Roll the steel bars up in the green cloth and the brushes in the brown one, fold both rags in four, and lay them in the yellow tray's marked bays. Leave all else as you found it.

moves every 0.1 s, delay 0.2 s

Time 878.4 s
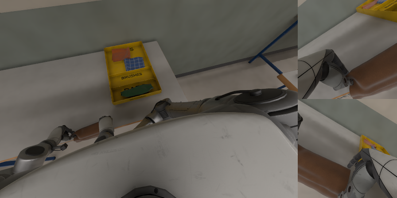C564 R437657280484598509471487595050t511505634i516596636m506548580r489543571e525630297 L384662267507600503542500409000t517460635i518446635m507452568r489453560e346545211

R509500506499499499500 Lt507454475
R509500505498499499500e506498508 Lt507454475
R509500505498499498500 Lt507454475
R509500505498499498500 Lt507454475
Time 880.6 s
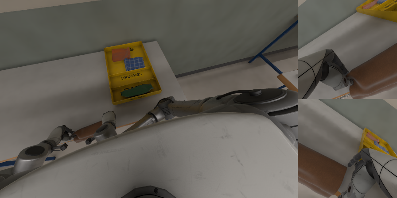C564 R439660285493600499471498596058t510500634i516602636m506548580r489543571e527630300 L384662267507600503542500409000t517459635i518446635m507452568r489453560e346545211

R493501498e490493505 Lt507454475
R494501498499500500500e490493506 Lt507454474
R495501498e491493506 Lt507454475
R497501499e493494506 Lt507454475
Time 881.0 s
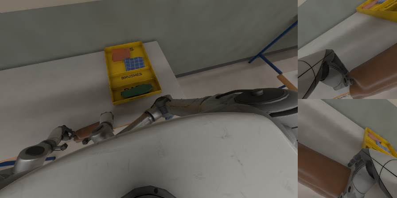C564 R436661285493600498471500596058t510500634i516602636m506548580r489543571e523628302 L384662267507600503542500409000t517459635i518446635m507452568r489453560e346545211

R499499499e496496504 Lt507454474
Lt506455474
Lt507455474
Lt507455474
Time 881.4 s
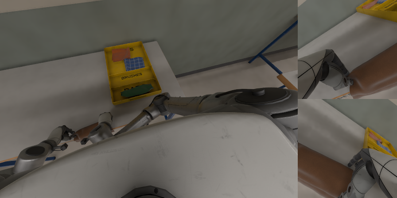C564 R434662284493600498471500596058t510500634i516602636m506548580r489543571e521626303 L384662267507600503542500409000t517459635i518446635m507452568r489453560e346545211

Lt507455475
Lt507455475
Lt507455475
Lt507455475
Rt501503500i500497500e498497504 Lt507455475
R501500500 Lt507455475
Rt501503500i500497500e497496505 Lt507455475
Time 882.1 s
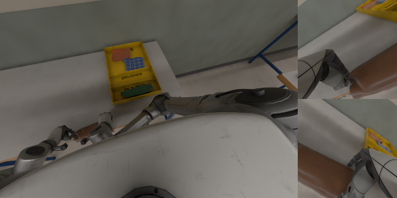C564 R434662284493600498471500596058t510500634i516602636m506548580r489543571e521626304 L384662267507600503542500409000t517459635i518446635m507452568r489453560e346545211

Rt501503500i500497500 Lt507455475
Rt501504500i500497500 Lt507455475
R501499500i500497500 Lt507455475
Rt501504500i500497500 Lt507455475
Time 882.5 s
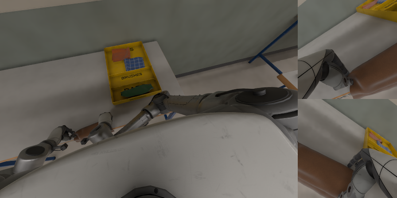C564 R434662284493600498471500596051t511505634i516597636m506548580r489543571e520625305 L384662267507600503542500409000t517459635i518446635m507452568r489453560e346545211

Rt501504500i500497500 Lt507455475
Ri500497500 Lt507455475
Rt501504500i500497500 Lt507455475
Ri500497500 Lt507455475
Rt501503500i500496500 Lt507455475
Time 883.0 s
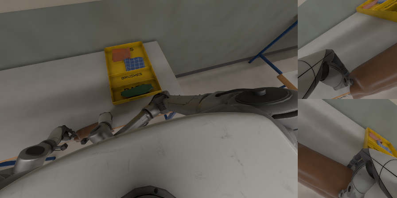C564 R434662285493600498471500596042t512511634i517592636m506548580r489543571e520625305 L384662267507600503542500409000t517459635i518446635m507452568r489453560e346545211

Rt501503500 Lt507455475
Ri500496500 Lt507455475
Ri500496500 Lt507455475
Rt500502500i499496500 Lt507455475
Ri499495500 Lt507455475
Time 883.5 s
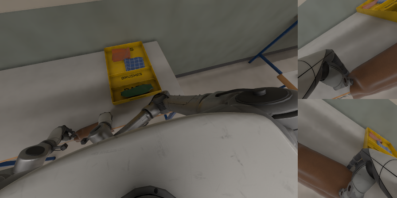C564 R434662285493600498471500596037t513514634i517588636m506548580r489543571e520625305 L384662267507600503542500409000t517459635i518446635m507452568r489453560e346545211

Rt500502500i500495500 Lt507455475
Rt500502500i500494500 Lt507455475
Rt500503500i500493500 Lt507455475
Rt500503500i500493499 Lt507455475
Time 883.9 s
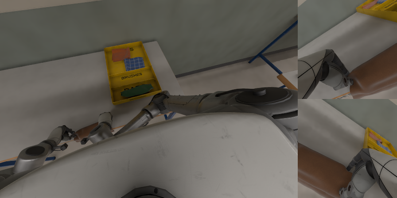C564 R434662285493600498471500596033t513516634i516582636m506547580r489543571e520625305 L384662267507600503542500409000t517459635i518446635m507452568r489453560e346545211

Rt501504500i500493499 Lt507455475
Rt501504500i500494500 Lt507455475
Rt501504500 Lt507455475
Rt501504500i500496500 Lt507455475
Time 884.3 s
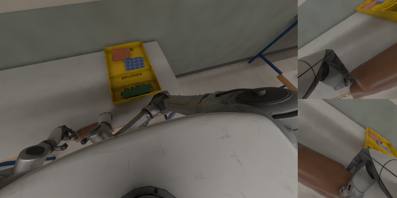C564 R434662285493600498471500596025t513520634i516575635m507547580r489543571e520625305 L384662267507600503542500409000t517459635i518446635m507452568r489453560e346545211

Rt501504500i500494500 Lt507455475
Rt501505500i500494500 Lt507455475
Ri501494500 Lt507455475
Rt501504500i501493500 Lt507455475
